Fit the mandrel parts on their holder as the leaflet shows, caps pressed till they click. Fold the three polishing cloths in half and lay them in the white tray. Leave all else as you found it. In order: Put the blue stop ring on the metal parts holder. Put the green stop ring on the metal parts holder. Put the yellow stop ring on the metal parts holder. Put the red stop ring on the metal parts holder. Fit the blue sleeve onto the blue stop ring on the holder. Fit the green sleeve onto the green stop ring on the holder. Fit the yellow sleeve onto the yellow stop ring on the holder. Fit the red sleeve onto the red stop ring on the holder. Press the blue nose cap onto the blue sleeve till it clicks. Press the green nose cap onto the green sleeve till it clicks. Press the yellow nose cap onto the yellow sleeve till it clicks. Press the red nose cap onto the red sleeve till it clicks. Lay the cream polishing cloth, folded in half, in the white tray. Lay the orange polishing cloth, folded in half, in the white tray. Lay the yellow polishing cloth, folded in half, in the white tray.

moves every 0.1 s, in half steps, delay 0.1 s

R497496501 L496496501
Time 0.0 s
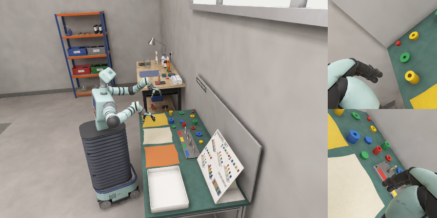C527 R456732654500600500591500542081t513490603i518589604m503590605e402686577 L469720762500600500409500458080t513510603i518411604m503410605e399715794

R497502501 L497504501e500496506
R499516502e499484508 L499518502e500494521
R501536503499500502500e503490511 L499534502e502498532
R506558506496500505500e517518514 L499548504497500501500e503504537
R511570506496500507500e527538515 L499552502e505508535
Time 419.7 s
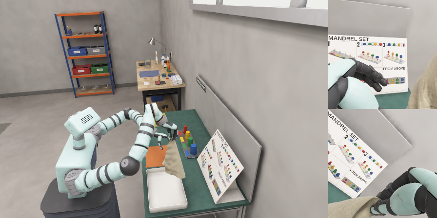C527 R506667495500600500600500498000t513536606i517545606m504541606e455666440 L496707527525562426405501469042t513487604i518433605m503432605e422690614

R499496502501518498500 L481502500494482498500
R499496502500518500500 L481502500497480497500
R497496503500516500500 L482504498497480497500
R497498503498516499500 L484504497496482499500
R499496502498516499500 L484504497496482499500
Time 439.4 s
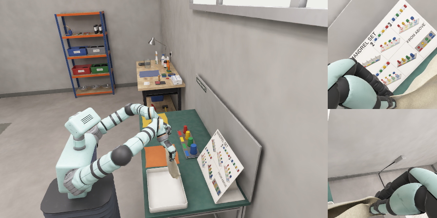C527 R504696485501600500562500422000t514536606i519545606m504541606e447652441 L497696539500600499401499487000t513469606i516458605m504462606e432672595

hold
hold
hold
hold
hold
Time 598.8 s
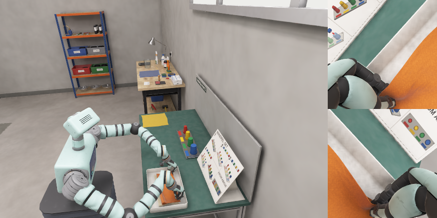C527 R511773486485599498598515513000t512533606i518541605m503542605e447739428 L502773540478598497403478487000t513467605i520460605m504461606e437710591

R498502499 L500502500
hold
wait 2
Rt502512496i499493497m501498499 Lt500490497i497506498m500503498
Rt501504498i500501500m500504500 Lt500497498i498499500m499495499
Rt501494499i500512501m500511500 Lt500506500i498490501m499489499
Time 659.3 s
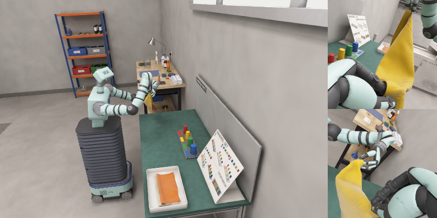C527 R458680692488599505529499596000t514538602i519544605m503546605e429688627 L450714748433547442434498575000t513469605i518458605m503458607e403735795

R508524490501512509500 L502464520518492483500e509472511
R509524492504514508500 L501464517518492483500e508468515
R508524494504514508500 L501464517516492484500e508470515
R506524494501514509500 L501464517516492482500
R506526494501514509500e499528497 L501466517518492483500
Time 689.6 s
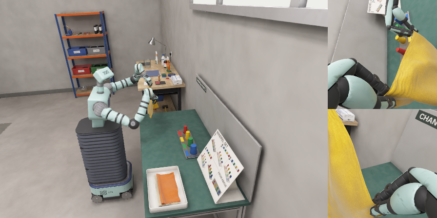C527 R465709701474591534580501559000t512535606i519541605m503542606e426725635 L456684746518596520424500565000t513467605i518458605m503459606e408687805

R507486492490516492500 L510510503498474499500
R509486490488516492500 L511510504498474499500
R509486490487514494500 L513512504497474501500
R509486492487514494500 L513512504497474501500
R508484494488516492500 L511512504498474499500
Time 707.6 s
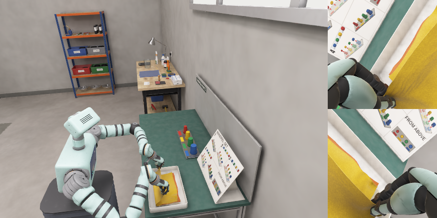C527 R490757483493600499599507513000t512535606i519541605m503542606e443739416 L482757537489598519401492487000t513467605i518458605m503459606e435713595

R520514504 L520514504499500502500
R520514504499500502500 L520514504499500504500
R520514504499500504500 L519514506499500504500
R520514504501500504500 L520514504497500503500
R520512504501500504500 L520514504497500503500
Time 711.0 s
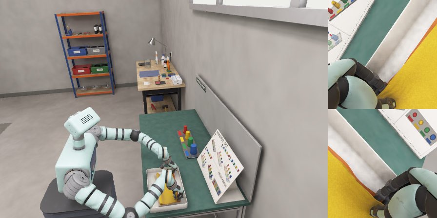C527 R509773485478598497597522512006t512531605i519549605m503550605e448739428 L501773540474596511404475487006t513471604i518453606m503451605e437721585

Rt500497500i499502500m500502500 Lt500502501
hold
Rm500499500 Lt500499500
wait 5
R497492497501500498500 L497492503
R497486495499500496500 L498488506499500497500
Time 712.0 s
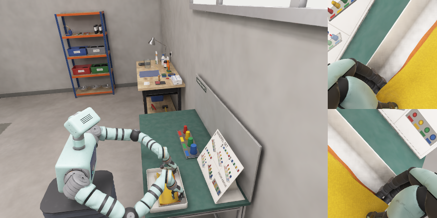C527 R509773485478598497597522512019t513524605i518555605m503555605e448739428 L501773540474596511404475487018t513476604i518445606m503445605e437721585

R500480494501500492500 L498482508496498492500
R499476491502500492500 L497476510494498492500
R497472491502500492500 L497472510494500494500
R497468491500498494500 L495470509496500494500
R496468492499500496500 L494468506496498494500
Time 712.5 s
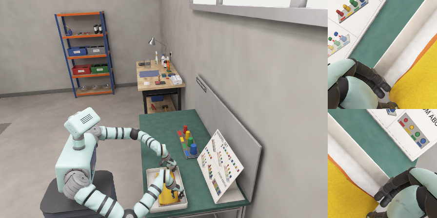C527 R510768484484599498598516513019t513524605i518555605m503555605e447738425 L501768542478597508403480487018t513476604i518445606m503445605e436720590

R496468494501500496500 L494466506496498494500
R495466496 L494466504497500495500
R493466496501500498500 L494466504497500495500
R493468496 L492468504496500494500
R494468494499500497500 L492468504496498494500
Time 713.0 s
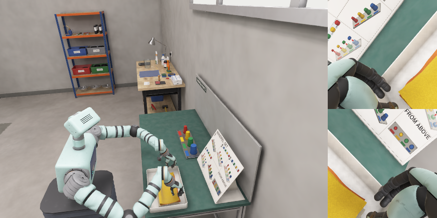C527 R509760482488599499598512513019t513524605i518555605m503555605e448735422 L500760543484599504402484487018t513476604i518445606m503445605e434716595

R493466496 L494468504496498494500
R493466496501500498500 L494468504
R495470496 L492470504497500497500
R495476496501500498500 L493474502497500497500
R495480496 L495480503499500497500
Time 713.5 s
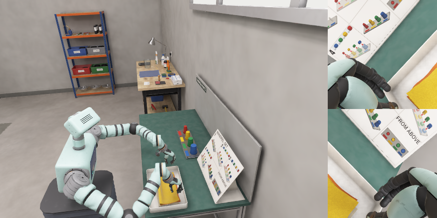C527 R508752481489599499599511513019t513524605i518555605m503555605e449732421 L499752544488599500402488487018t513476604i518445606m503445605e433713598

R497484497 L497484503499500497500
R498490499
hold
hold
hold
hold
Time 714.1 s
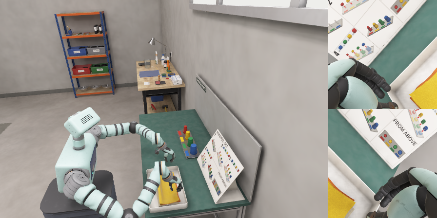C527 R508749480490599499599510513019t513524605i518555605m503555605e450731420 L499749545490599499401490487018t513476604i518445606m503445605e432712600

hold
L497496497
hold
L498496499
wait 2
R493492496t500498500i500502500m500503500 L492492506t500503500i500498500m500497500
R489486490501500498500t500492500i500508500m500509500e495504496 L484486510501500498500t500508500i500492500m500492500
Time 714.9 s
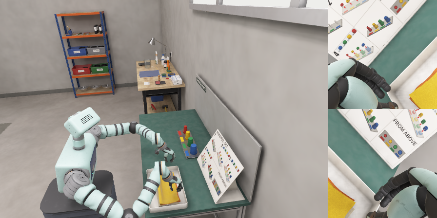C527 R508749480490599499599510513019t513524605i518555605m503555605e450731420 L499749544490599499401490487018t513476604i518445606m503445605e433712599

R482480484t500487500i500513500m500514500 L478482516t500514500i500487500m500487500
R477476480499500497500t500483500i500517500m500517500 L472476520501500498500t500517500i500483500m500483500
R474472477499500497500t500481500i500518500m500518500 L467472525501500498500t500519500i500482500m500482500
R473470474501500498500t500481500i500519500m500518500 L464470528499500497500t500519500i500482500m500481500
R471470474501500498500t500482499m500517500 L463470530499500497500t500518499i500484499m500483500
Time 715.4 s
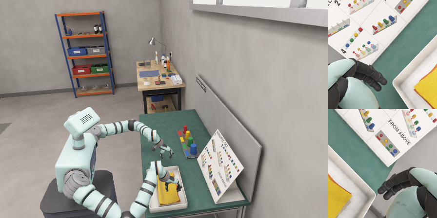C527 R503744476492600499599508513054t513507605i518573606m503573605e448730415 L493744549492600500401492487053t513493605i518427606m503428606e429709606

R471468474501500496500i500510498 L463468530501500498500i500490498
R471468472 L463468530501500498500
R471468472501500498500 L463468530501500498500
R471468472499500497500 L463468530501500498500
R471468472499500497500 L463468530501500498500
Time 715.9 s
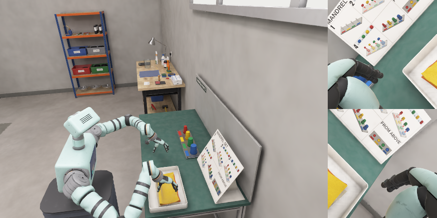C527 R496736468496600500599504513081t513490603i518586605m503590606e445725406 L484737558495600499401495487080t513510603i518413605m503411606e420704616

R471468474501500498500 L464468528501500498500
R471468472501500498500e488482473 L463468530501500498500
R471468472501500498500e487482475 L463468530501500498500
R473470472501500498500e485480474 L464470528501500498500
R476472476501502498500e487480477 L467472525501500498500
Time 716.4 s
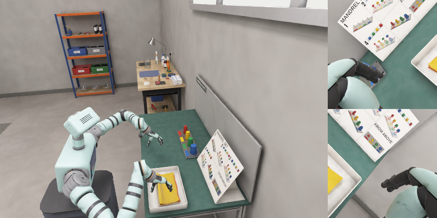C527 R488728461499600500599501514081t513489603i518586605m503590606e441720397 L474728566498600500401498487080t513511603i518413605m503411606e410698624

R477474480 L472476522501498498500
R482480484498500499500 L480480517
R489486490 L484486512500500500500
R494492494500500500500
hold
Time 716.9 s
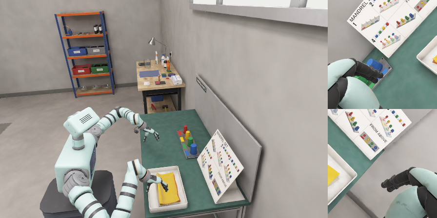C527 R483723456500600499599500513081t513489603i518586605m503590606e438714391 L468723572500600500401500487080t513511603i518413605m503411606e401693629

L498496499
hold
hold
hold
hold
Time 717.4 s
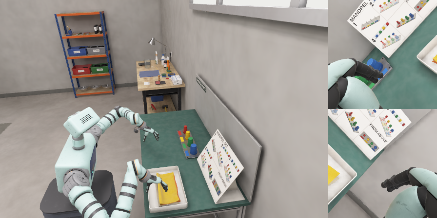C527 R483723456500600500599500513081t513489603i518586605m503590606e437714391 L468723572500600500401500487080t513511603i518413605m503411606e401692629

hold
hold
hold
hold
hold
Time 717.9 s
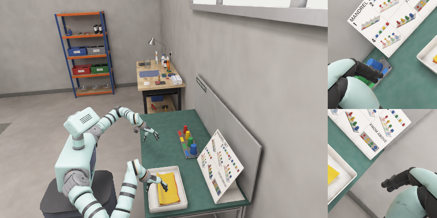C527 R483723456500600500599500513081t513489603i518586605m503590606e437714391 L468723572500600500401500487080t513511603i518413605m503411606e401692629

hold
hold
hold
hold
hold
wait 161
done
